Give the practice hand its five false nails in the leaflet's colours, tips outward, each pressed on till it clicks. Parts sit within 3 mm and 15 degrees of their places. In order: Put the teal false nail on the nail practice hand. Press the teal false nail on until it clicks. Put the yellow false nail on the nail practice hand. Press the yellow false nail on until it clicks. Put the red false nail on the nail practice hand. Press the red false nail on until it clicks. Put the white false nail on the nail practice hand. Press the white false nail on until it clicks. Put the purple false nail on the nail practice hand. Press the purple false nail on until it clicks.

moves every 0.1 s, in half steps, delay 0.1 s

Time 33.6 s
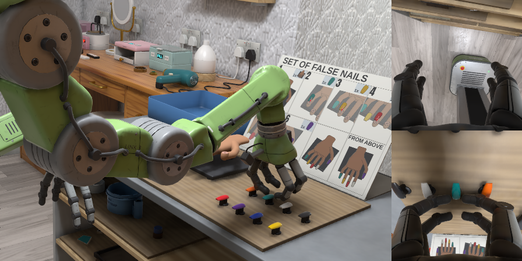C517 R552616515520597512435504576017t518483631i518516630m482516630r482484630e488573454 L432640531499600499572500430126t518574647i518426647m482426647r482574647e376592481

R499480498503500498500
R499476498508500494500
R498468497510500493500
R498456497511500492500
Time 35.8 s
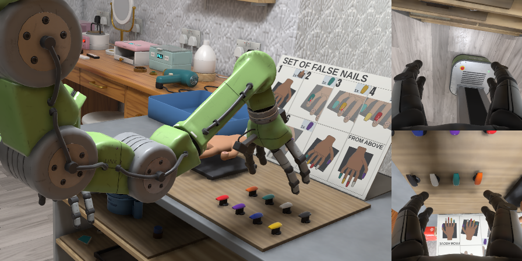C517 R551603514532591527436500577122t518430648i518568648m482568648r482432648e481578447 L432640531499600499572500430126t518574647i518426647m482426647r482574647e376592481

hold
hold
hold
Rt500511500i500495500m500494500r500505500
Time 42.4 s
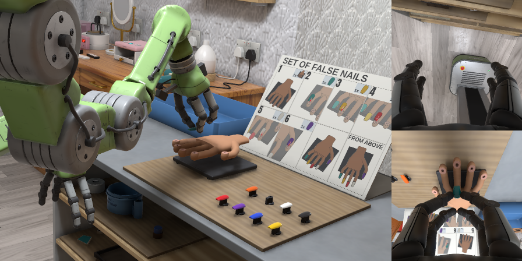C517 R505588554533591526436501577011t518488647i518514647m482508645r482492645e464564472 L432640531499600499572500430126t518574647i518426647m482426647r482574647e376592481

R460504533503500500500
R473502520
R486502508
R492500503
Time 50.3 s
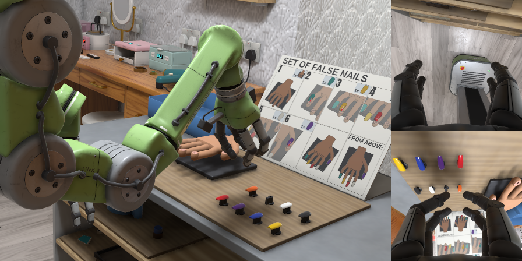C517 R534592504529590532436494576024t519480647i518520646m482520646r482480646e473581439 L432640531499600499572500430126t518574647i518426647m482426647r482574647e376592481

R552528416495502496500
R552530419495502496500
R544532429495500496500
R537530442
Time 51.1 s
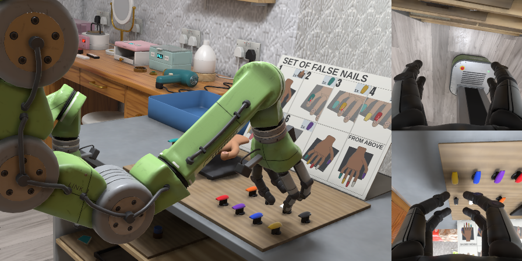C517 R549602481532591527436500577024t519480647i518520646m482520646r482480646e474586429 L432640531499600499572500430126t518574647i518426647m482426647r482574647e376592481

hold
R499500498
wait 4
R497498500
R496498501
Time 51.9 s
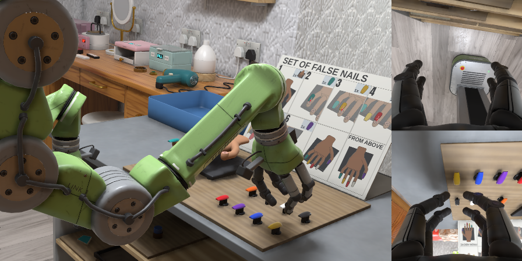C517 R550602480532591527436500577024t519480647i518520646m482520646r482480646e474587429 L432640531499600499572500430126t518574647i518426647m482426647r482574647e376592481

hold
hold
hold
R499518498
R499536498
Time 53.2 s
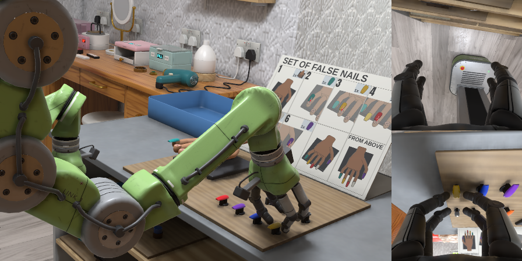C517 R549612480532591527436500577024t518480647i518520646m482520646r482480646e471591427 L432640531499600499572500430126t518574647i518426647m482426647r482574647e376592481

hold
hold
Rt500503500i500498500m500498500r500502500
Rt500505500i500496500m500496500r500504500
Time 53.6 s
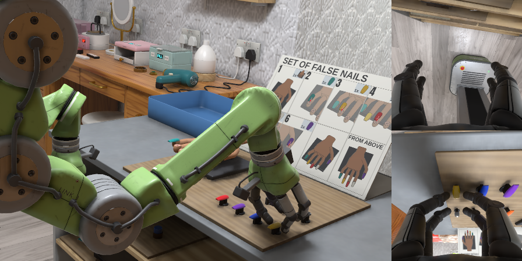C517 R549612480532591527436500577024t518480647i518520646m482520646r482480646e470589426 L432640531499600499572500430126t518574647i518426647m482426647r482574647e376592481

Rt500505500r500504500
Rt500505500i500496500m500496500r500504500
Rt500504500i500496500m500496500r500504500
Ri500496500m500496500r500504500
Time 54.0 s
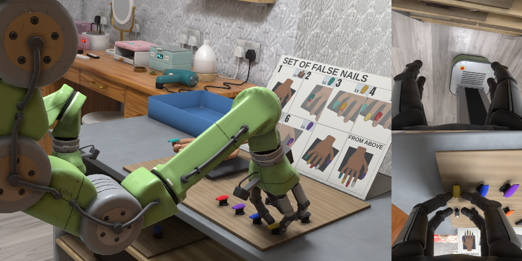C517 R549612480532591527436500577013t519486647i518515646m482515646r482485646e470589426 L432640531499600499572500430126t518574647i518426647m482426647r482574647e376592481

R497500500i500499500m500499500r500501500
Rt500503498i500497499m500498499r500502499
Rr500502499
hold
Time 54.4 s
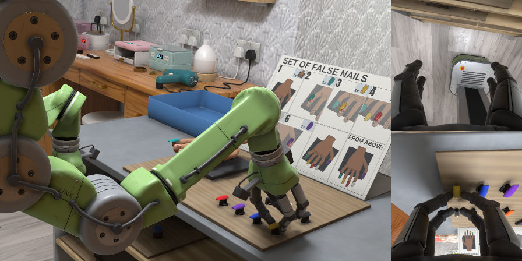C517 R549613480533591527436500577012t518487647i518514646m482512646r482488646e470589426 L432640531499600499572500430126t518574647i518426647m482426647r482574647e376592481

R499498498
R499492498
R497484500
R495468504
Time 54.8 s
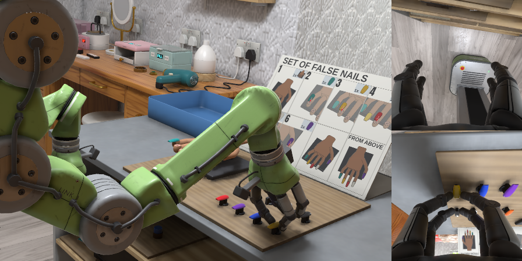C517 R549611480532591527436500577012t518487646i518514646m482512645r482489645e470589426 L432640531499600499572500430126t518574647i518426647m482426647r482574647e376592481

R490454510
R479446526498502501500
R468442544
R457444562500500500500
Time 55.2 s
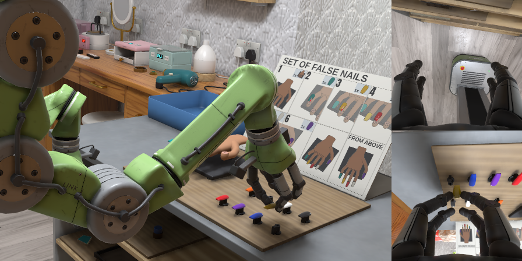C517 R545600486532591526437500577012t518487646i518515646m482512645r482489645e472584430 L432640531499600499572500430126t518574647i518426647m482426647r482574647e376592481

R446450575
R440458583
R438468584
R436474585e488474544 Le500502500
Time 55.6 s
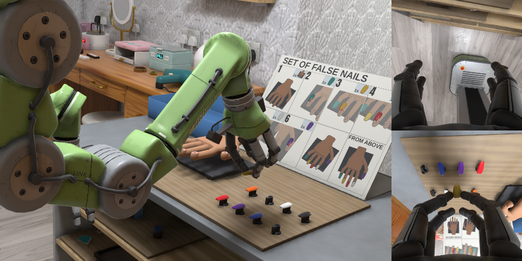C517 R533592503533591526436500577012t518487646i518515646m482512645r482489645e471579439 L432640531499600499572500430126t518574647i518426647m482426647r482574647e376592481

R435480586
R435484586
R436488588
R436492588
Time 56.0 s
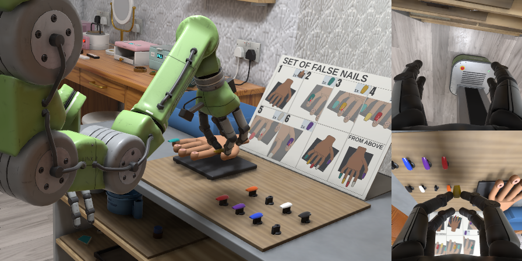C517 R520588522533591526437501577012t518487646i518515646m482512645r482489645e468575450 L432640531499600499572500430126t518574647i518426647m482426647r482574647e376593481

R438496587
R436500585
R436502585
R444504575t500502500i500496498
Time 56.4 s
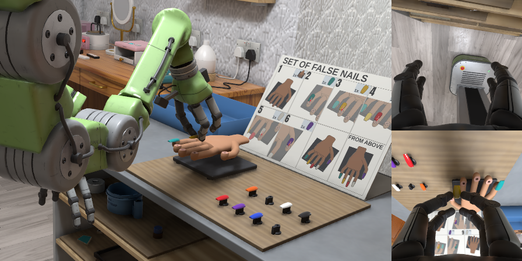C517 R506589541533591526437501577012t518487646i518515646m482512645r482489645e464570462 L432640531499600499572500430126t518574647i518426647m482426647r482574647e376593481

R454504562
R468504544
R480504527
R490502513
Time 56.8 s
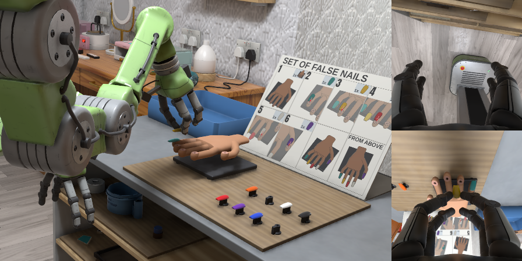C517 R499590552533591526437501577011t518486647i518514646m482512645r482489645e461568469 L432640531499600499572500430126t518574647i518426647m482426647r482574647e376593481

R495500504
hold
hold
R500498497
hold
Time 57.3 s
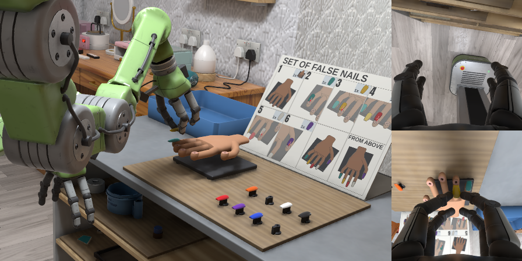C517 R498590553533591527436500577011t518486647i518514646m482512645r482489645e461568470 L432640531499600499572500430126t518574647i518426647m482426647r482574647e376593481

hold
hold
hold
R502498496
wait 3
R498514497500502500500
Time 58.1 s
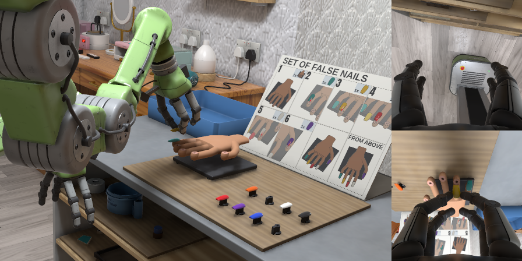C517 R498590553532591527436500577011t518486647i518514646m482512645r482489645e461568469 L432640531499600499572500430126t518574647i518426647m482426647r482574647e376593481

R498530497500504500500t500504499i500498500
R499534496
R499526496502502499500
R500518497t500502499i500496499
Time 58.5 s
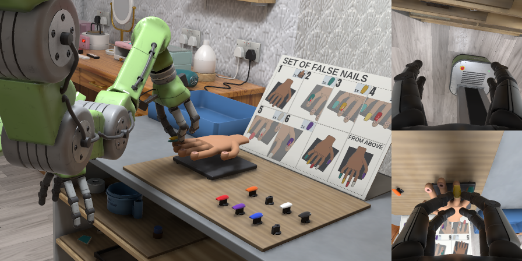C517 R498596552533591526438500578011t518488647i518515647m482512645r482489645e460571468 L432640531499600499572500430126t518574647i518426647m482426647r482574647e376593481

R499514498
R499508498
R500506497
R500504497
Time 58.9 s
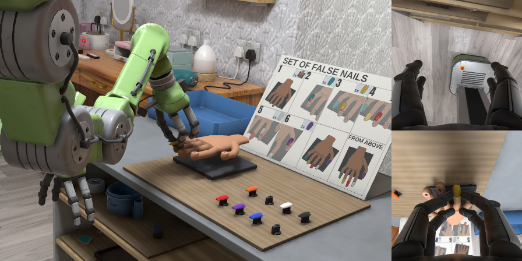C517 R498599553534591526438500579011t518487647i518515646m482512645r482489645e460573468 L432640531499600499572500430126t518574647i518426647m482426647r482574647e376593481

R499504496
hold
R499500498
hold
hold
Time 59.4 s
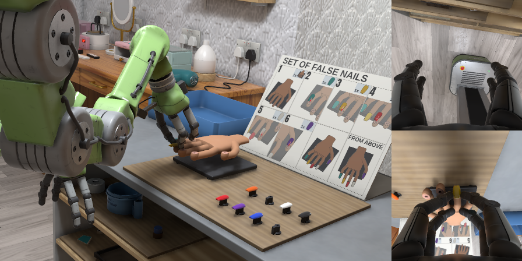C517 R498599552534591526438500579011t518487647i518514646m482512645r482489645e460573467 L432640531499600499572500430126t518574647i518426647m482426647r482574647e376593481

R500498497504500505500t500502499i500498499
R502498496509500508500t500501500i500499500
R504498495510500507500t500499500i500501500m500501500r500499500
R502496496510500507500i500501500m500502500r500498500
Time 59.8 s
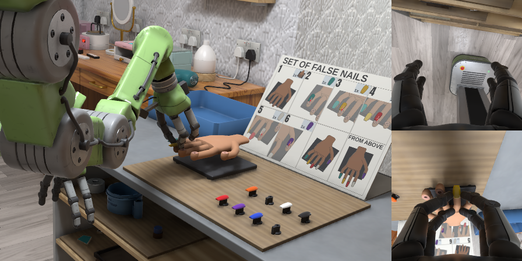C517 R498599552530591530438494578012t518486647i518515647m482512645r482489645e461574466 L432640531499600499572500430126t518574647i518426647m482426647r482574647e376593481

Rt500498500i500502500m500503500r500497500
R500496497504500502500t500497500i500503500
R500494497502500503500i500502500m500501500r500498500
R500490497502500503500m500501501r500498501
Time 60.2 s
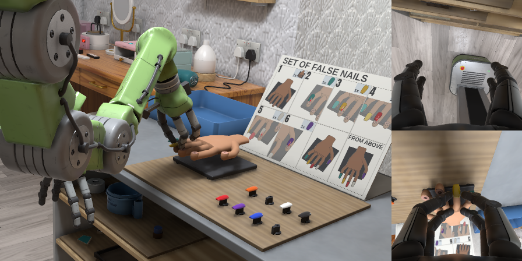C517 R498599552527590533439489578018t518483647i518517647m482515645r482486645e462575465 L432640531499600499572500430126t518574647i518426647m482426647r482574647e376593481

R500484497505500504500m500502501r500498501
R499480498505500504500r500498501
R494480505505498504500
R490484513505496504500m500501500r500498500
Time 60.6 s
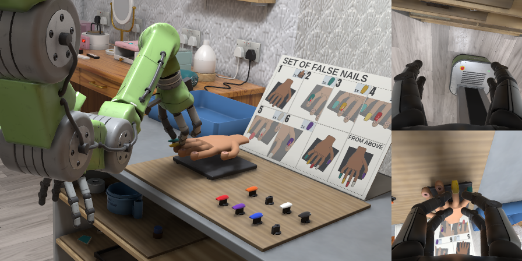C517 R498595553525590537439485577019t518483647i518518647m482516646r482484646e463575465 L432640531499600499572500430126t518574647i518426647m482426647r482574647e376593481

R490492513r500499500
R492498509501498502500
R494500505501498502500
hold
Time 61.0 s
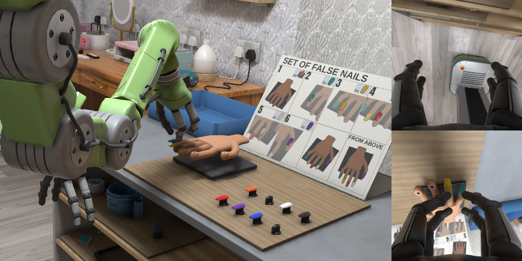C517 R496594555522590538437483576019t518483647i518518647m482517646r482483646e463574466 L432640531499600499572500430126t518574647i518426647m482426647r482574647e376593481

hold
hold
R500502497502500499500
R500508497
R499512496
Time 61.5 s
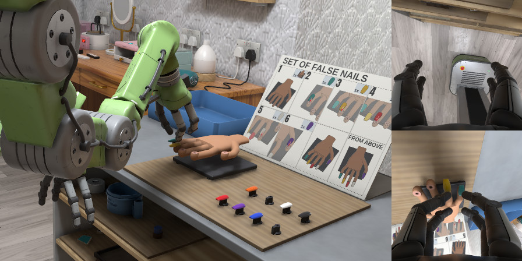C517 R496595555523589539437483576018t518483647i518518647m482517646r482483646e462575465 L432640531499600499572500430126t518574647i518426647m482426647r482574647e376593481

R499512496
R499516496t500499500
R498520497
R498522497t501497501
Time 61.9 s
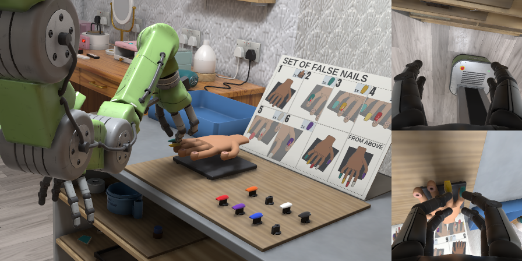C517 R496596555523589539437483576016t518485645i518518647m482517646r482483646e462575465 L432640531500600499572500430126t518574647i518426647m482426647r482574647e376593481

R499524498
R497524500t502495502
Rt502494503
hold
Rt502493504
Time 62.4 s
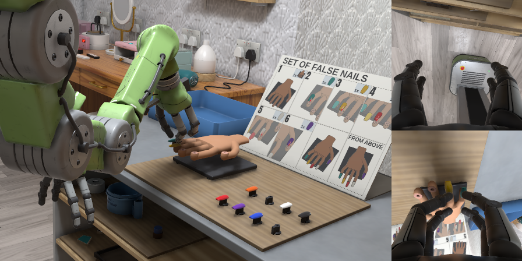C517 R496596555523589539437483576016t518486645i518518647m482517646r482483646e462575465 L432640531499600499572500430126t518574647i518426647m482426647r482574647e376593481

R496518498501500502500t502490504i500502500m500503500r500497500
R499504498t502489504
R502486496500500500500t502488504i500502500
R509470486499500498500t502488503
R516456471499500496500t500497500
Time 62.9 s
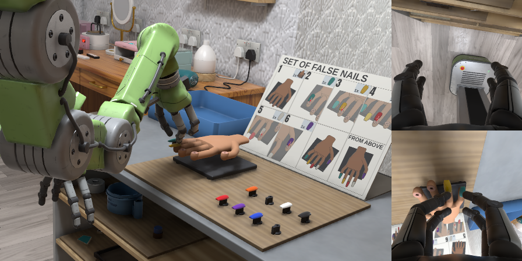C517 R497594555523589539437484576028t519476649i518519647m482519646r482480646e463574465 L432640531499600499572500430126t518574647i518426647m482426647r482574647e376593481

R527458450498500497500t499504498
R540468433495500496500t499506498
R550484420494502495500t499505499
R555500414492502496500
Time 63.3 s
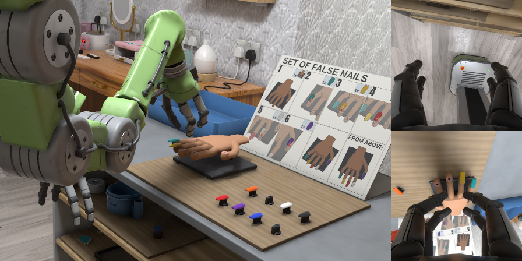C517 R503587543526589537436487576025t519478647i518520647m482520646r482480646e465575459 L432640531500600499572500430126t518574647i518426647m482426647r482574647e376593481

R556514411492500496500
R556522411491500494500
R555532414491502494500
R552540419491502494500
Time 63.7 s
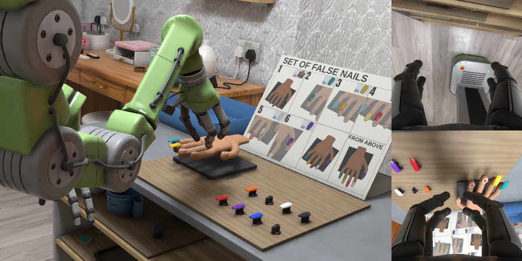C517 R515590525529590533436493576024t518480647i518520647m482520646r482480646e467579448 L432640531499600499572500430126t518574647i518426647m482426647r482574647e376593481

R543546430494500495500
R534544445495500496500
R521534462495500496500
R514524475
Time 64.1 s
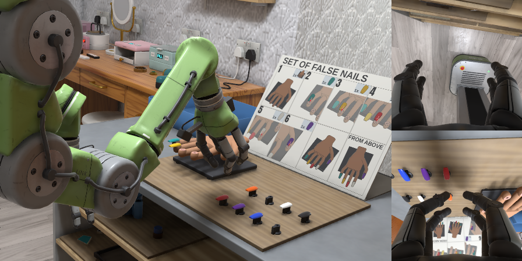C517 R524600511532590529436498577024t518480647i518520647m482520646r482480646e467585440 L432640531499600499572500430126t518574647i518426647m482426647r482574647e376593481

R506514488
R502506493
hold
hold
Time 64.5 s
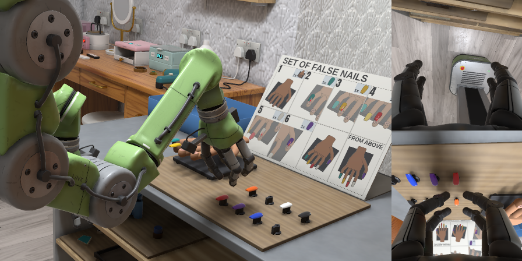C517 R525602509532590528436499577024t518480647i518520647m482520646r482480646e466586439 L432640531499600499572500430126t518574647i518426647m482426647r482574647e376593481

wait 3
R498500501
hold
hold
R499498498
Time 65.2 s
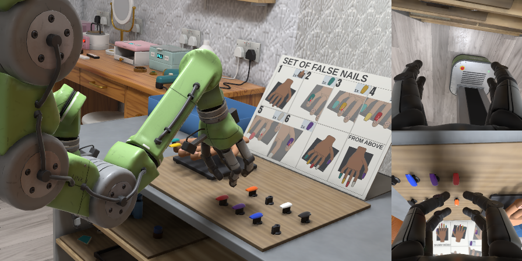C517 R525602509532590528436499577024t518480647i518520647m482520646r482480646e466586439 L432640531499600499572500430126t518574647i518426647m482426647r482574647e376593481

hold
R499502498
R499518498
R499534498497502500500
R498536497
R499530498
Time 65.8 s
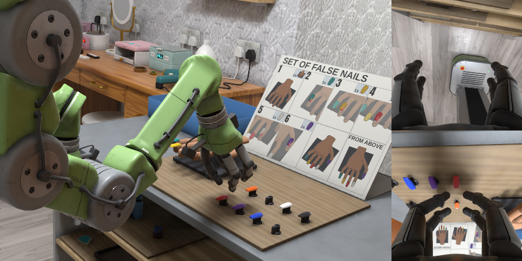C517 R525607509533591526436501577024t518480647i518520647m482520646r482480646e465588438 L432640531499600499572500430126t518574647i518426647m482426647r482574647e376593481

R499522498
R499514498
R499508498
hold
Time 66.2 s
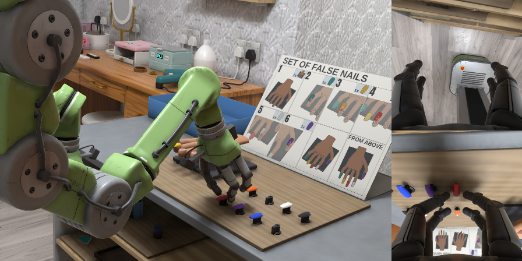C517 R525612509533591526436501577024t518480647i518520647m482520646r482480646e465590437 L432640531499600499572500430126t518574647i518426647m482426647r482574647e376593481

R499502498
hold
hold
hold
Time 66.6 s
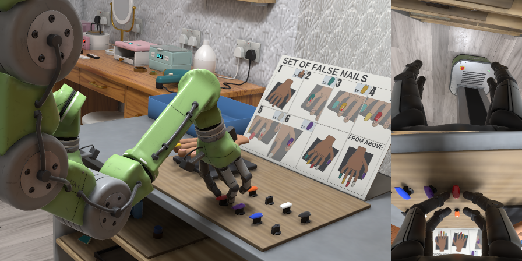C517 R525612509533591526437501577024t518480647i518520647m482520646r482480646e464590437 L432640531499600499572500430126t518574647i518426647m482426647r482574647e376593481

Rt500506500i500495500m500496500r500505500
R500500497
Rt500506500i500495500m500496500r500505500
Rt500504500i500495500m500496500r500505500
R499498498m500496500r500504500
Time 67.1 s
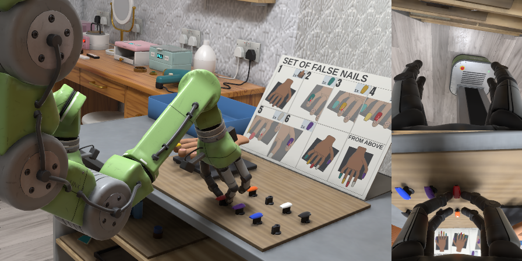C517 R525613509533591526437501577013t518486647i518515647m482516646r482485647e464590437 L432640531499600499572500430126t518574647i518426647m482426647r482574647e376593481

Rt500502499i500498499m500499500r500501500
Rt500504498i500495498m500498499r500503499
hold
Rt500505499i500494498m500497499r500503499
